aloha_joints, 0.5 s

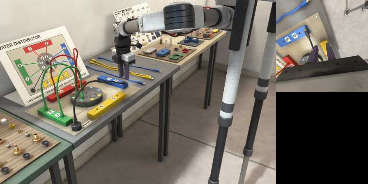R joints -97 101 105 114 -96 -70 -105, 577 295 111, 3 -3 -100, -100 -1 -3, 26. Torso joints 682. Base. Camera -303 1047 641, 64 -61 -47, -70 -72 -2
[-1.696, 1.765, 1.830, 1.994, -1.671, -1.218, -1.829, 0.24, 0.682, 0.000, 0.000, 0.000]

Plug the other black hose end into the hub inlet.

[-1.616, 1.632, 1.791, 1.807, -1.900, -1.223, -1.877, 0.24, 0.680, 0.000, 0.000, 0.000]
